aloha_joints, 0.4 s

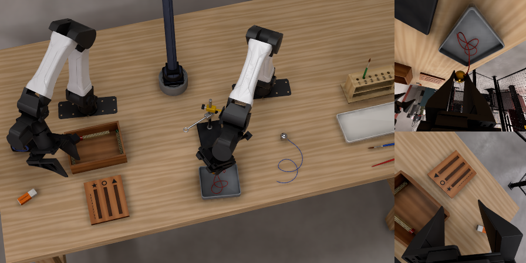R joints -34 -14 126 52 61 83, 337 -344 125, 46 27 -85, 84 -45 31, 75. L joints 28 9 103 41 73 -30, 387 94 92, 24 -45 -86, 89 46 0, 24. Camera 1253 -71 1922, -48 6 -88, 12 99 0
[0.492, 0.165, 1.797, 0.723, 1.282, -0.531, 0.31, -0.601, -0.238, 2.207, 0.915, 1.067, 1.449, 1.00]

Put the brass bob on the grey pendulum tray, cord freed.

[0.493, 0.161, 1.834, 0.683, 1.282, -0.528, 0.18, -0.601, -0.238, 2.207, 0.915, 1.067, 1.449, 1.00]
